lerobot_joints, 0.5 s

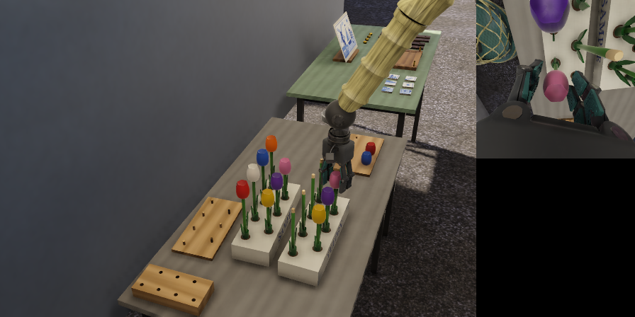R joints 146 -1 2 117 0 -29 117, 652 -199 184, 0 0 -100, 91 -42 0, 56. Torso joints 618. Base. Camera 460 1028 1043, 33 -78 -53, -93 -36 -5
{"j1.pos": 146.4, "j2.pos": -0.9, "j3.pos": 2.0, "j4.pos": 117.4, "j5.pos": -0.3, "j6.pos": -29.0, "j7.pos": 117.1, "grip.pos": 50, "t1.pos": 617.5, "forward.pos": 0.0, "left.pos": 0.0, "turn_left.pos": 0.0}

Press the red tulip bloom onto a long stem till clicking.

{"j1.pos": 148.1, "j2.pos": -0.6, "j3.pos": 2.3, "j4.pos": 117.5, "j5.pos": -1.2, "j6.pos": -30.6, "j7.pos": 117.9, "grip.pos": 50, "t1.pos": 618.4, "forward.pos": -0.1, "left.pos": 0.0, "turn_left.pos": 0.0}
